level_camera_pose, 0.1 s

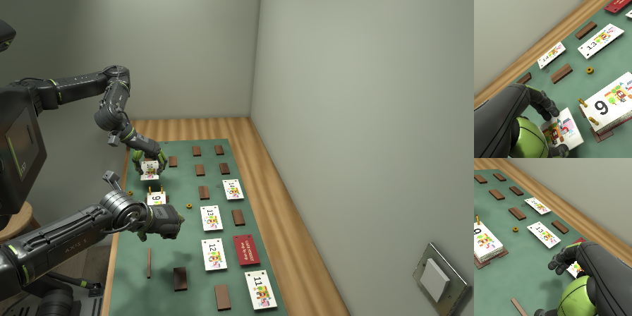R -166 638 640, -20 94 28, 81 0 59, 60, tips 15 10 124, 24 84 125, 7 85 125, -10 41 66, -21 39 60. L -253 665 944, 0 100 0, -98 0 -21, 41, tips 14 -19 124, 23 -74 125, 6 -77 125, -10 -42 56, -22 -42 51. Base. Camera 1587, 3 53 84, 100 -6 0
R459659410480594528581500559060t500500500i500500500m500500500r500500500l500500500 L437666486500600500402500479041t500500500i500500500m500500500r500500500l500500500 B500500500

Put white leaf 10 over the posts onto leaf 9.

Ri500499500r500500499l499500500 L441666474500600500402500479027t502486497i500505499m500507498
